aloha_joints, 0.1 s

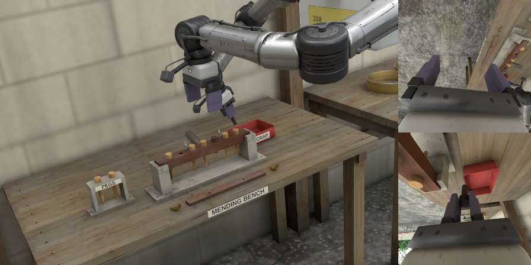R joints -32 63 -4 114 59 -88 22, 182 -465 174, -39 -1 -92, 2 -100 0, 20. L joints 80 15 -81 90 81 -96 73, 527 -1 437, 0 0 -100, 0 -100 0, 94. Torso joints 580. Base. Camera 1082 1049 862, -41 -82 -39, -86 49 -13
[1.401, 0.262, -1.416, 1.564, 1.406, -1.678, 1.280, 1.00, -0.567, 1.103, -0.078, 1.993, 1.038, -1.541, 0.392, 0.22, 0.580, 0.000, 0.000, 0.000]

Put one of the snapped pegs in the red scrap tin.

[1.400, 0.261, -1.417, 1.564, 1.405, -1.677, 1.281, 1.00, -0.721, 1.108, -0.027, 1.965, 1.037, -1.491, 0.346, 0.00, 0.581, 0.000, 0.000, 0.000]
